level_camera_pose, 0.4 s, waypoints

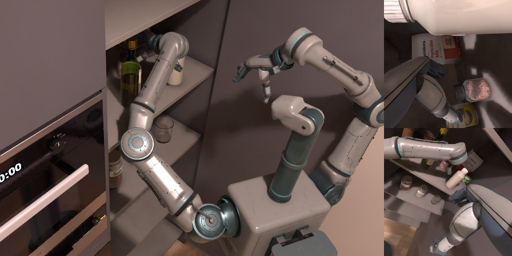R 255 686 939, 0 100 0, -67 0 74, 93, tips 15 -10 122, 21 103 119, 4 105 123, -13 105 119, -28 101 98. L -106 783 1215, -76 63 12, -6 11 -99, 85, tips 15 2 122, 21 -97 121, 4 -98 123, -12 -98 120, -28 -97 101. Camera 885, 8 67 73, 99 -12 0
R564671485500600500433500574093t500500500i500500500m500500500r500500500l500500500 L473696554424563512494511401085t500500500i500500500m500500500r500500500l500500500

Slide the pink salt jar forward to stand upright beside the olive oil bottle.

L467709556418557506493501400085r500501500
